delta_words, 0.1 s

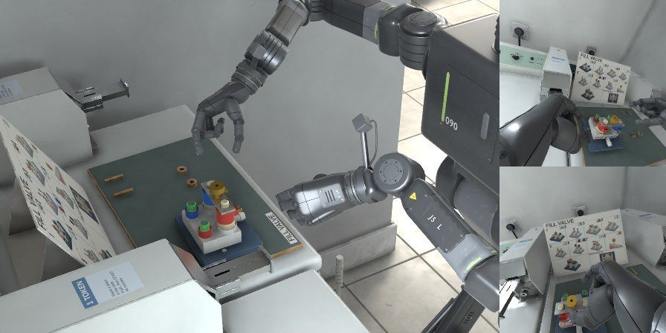R -93 937 1351, 1 71 -71, -100 0 -2, 37, tips 15 11 124, 16 83 126, 6 43 73, -10 41 62, -22 40 57. L 43 927 1185, -43 58 69, 85 0 53, 6, tips 15 -31 124, 15 -63 126, 6 -43 74, -10 -40 66, -21 -39 59. Base. Camera 1141, -2 59 81, 100 3 0

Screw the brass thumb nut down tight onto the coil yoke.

R right 1 up 19 away 11 tipaway 0 open 1t501500500i500500500m500500500r500500502l500500501 L tipaway 0 open 1t500500500i500500499m500500500r500500500l500500500 B500500500
